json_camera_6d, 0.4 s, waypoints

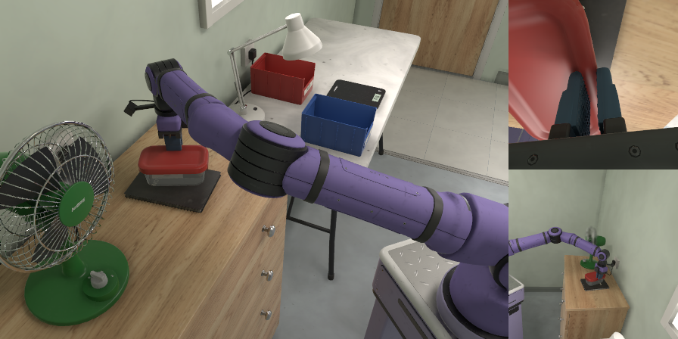R -204 -66 1155, 0 76 65, -2 -65 76, 11. Camera 1756, 0 -76 -65
{"arm": {"position": [-0.204, -0.066, 1.155], "rotation": [-1.000, 0.011, -0.020, -0.022, -0.650, 0.759], "gripper": 0.011}}

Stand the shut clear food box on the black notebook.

{"arm": {"position": [-0.211, -0.053, 1.166], "rotation": [-1.000, -0.017, 0.008, 0.017, -0.650, 0.760], "gripper": 0.000}}
